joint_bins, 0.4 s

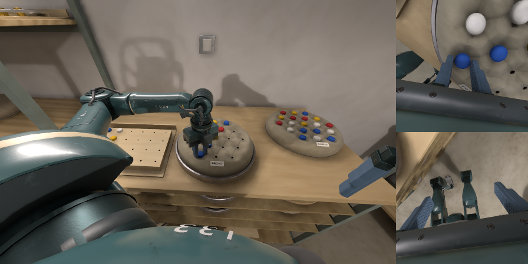R joints 119 44 -87 122 -60 98 -99, 323 -141 272, 0 0 -100, 0 -100 0, 110. L joints 76 62 -76 123 -94 95 -52, 372 242 94, -1 0 -100, 92 -39 -1, 31. Torso joints 358. Base. Head 36 40. Camera 98 51 476, 62 45 -64, 59 -80 0

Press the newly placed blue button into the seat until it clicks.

128 128 128 128 128 128 128 255 130 128 130 128 131 131 128 71 128 128 128 128 128 128
